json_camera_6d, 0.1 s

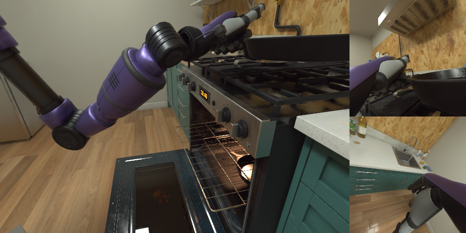R -139 -50 -99, 4 90 42, 83 20 -52, 168, tips 26 -19 216, 37 182 218, 7 183 219, -22 184 213, -49 181 180. L 267 -218 618, 81 35 47, -22 92 -31, 0, tips 95 -175 136, 36 -61 121, 8 -72 109, -22 -81 103, -52 -84 100. Camera 748, -5 -90 -43
{"right": {"position": [-0.139, -0.050, -0.099], "rotation": [0.554, -0.375, 0.743, 0.831, 0.204, -0.517], "gripper": 0.168, "thumb": [0.026, -0.019, 0.216], "index": [0.037, 0.182, 0.218], "middle": [0.007, 0.183, 0.219], "ring": [-0.022, 0.184, 0.213], "little": [-0.049, 0.181, 0.180]}, "left": {"position": [0.267, -0.218, 0.618], "rotation": [0.542, -0.150, -0.827, -0.222, 0.923, -0.313], "gripper": 0.000, "thumb": [0.095, -0.175, 0.136], "index": [0.036, -0.061, 0.121], "middle": [0.008, -0.072, 0.109], "ring": [-0.022, -0.081, 0.103], "little": [-0.052, -0.084, 0.100]}}

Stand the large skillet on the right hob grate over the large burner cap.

{"right": {"position": [-0.140, -0.052, -0.100], "rotation": [0.554, -0.376, 0.742, 0.831, 0.202, -0.518], "gripper": 0.168, "thumb": [0.026, -0.018, 0.216], "index": [0.037, 0.182, 0.218], "middle": [0.007, 0.183, 0.219], "ring": [-0.022, 0.184, 0.213], "little": [-0.049, 0.181, 0.180]}, "left": {"position": [0.268, -0.205, 0.628], "rotation": [0.524, -0.284, -0.803, -0.142, 0.901, -0.411], "gripper": 0.000, "thumb": [0.095, -0.175, 0.136], "index": [0.039, -0.071, 0.108], "middle": [0.009, -0.077, 0.105], "ring": [-0.022, -0.082, 0.102], "little": [-0.052, -0.085, 0.099]}}
